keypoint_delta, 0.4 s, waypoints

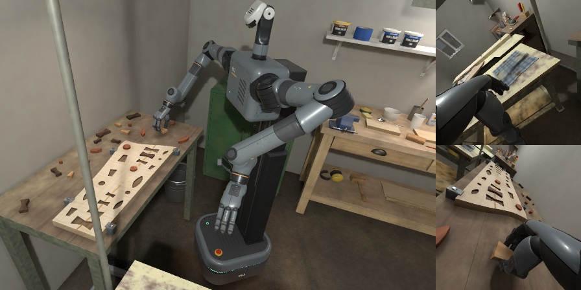R -250 839 1430, 0 100 0, -65 0 -76, 26, tips 17 25 123, 25 68 125, 6 68 124, -13 40 60. L 105 740 682, 0 100 0, 31 0 95, 96, tips 17 13 122, 29 -106 123, 6 -107 125, -18 -107 121. Base. Camera 1725, 6 54 84, 99 -11 0

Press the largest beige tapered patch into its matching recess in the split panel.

R490476475493500485506500512t501513497i499492498m500494498r500501497 L500501499 B500500500
